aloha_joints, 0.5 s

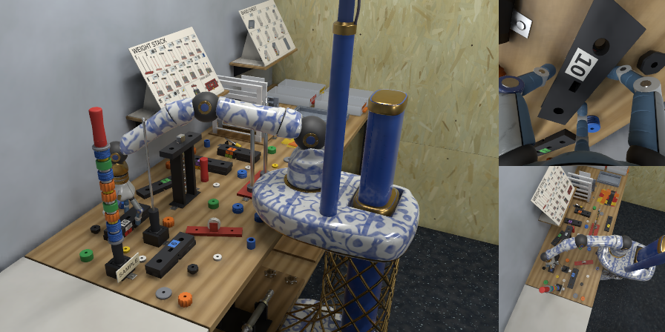R joints -19 71 19 53 -22 58 34, 612 284 32, 1 0 -100, 100 5 1, 77, tips 0 -50 146, 38 23 147, -38 23 147. Torso joints 587. Base. Camera -392 1320 955, 40 -79 -46, -89 -45 0
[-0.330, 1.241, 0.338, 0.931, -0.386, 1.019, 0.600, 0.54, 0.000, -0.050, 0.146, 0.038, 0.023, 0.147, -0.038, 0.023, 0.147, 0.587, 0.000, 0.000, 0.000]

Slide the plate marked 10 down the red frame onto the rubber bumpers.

[-0.329, 1.233, 0.337, 0.952, -0.386, 1.007, 0.604, 0.45, 0.000, -0.040, 0.146, 0.026, 0.015, 0.146, -0.037, 0.021, 0.146, 0.587, 0.000, 0.000, 0.000]
